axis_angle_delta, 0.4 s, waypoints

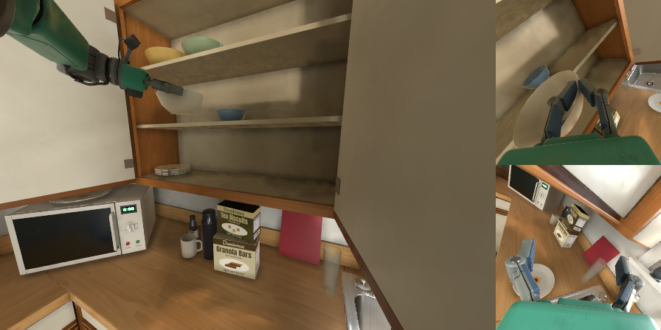R 480 -124 328, 52 85 -7, 83 -47 31, 116. L 534 430 758, 76 -62 -19, -64 -69 -34, 4. Base. Camera 129 35 625, 91 39 -17, 39 -92 0

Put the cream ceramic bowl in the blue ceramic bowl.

right position: 0.0 0.0 0.0; rotation: -0.63 -0.75 -0.21 0.1
left position: 0.1 -0.1 0.1; rotation: 0.89 -0.46 -0.07 0.3; gripper: 0.0
base: 0.9 3.4 -9.2
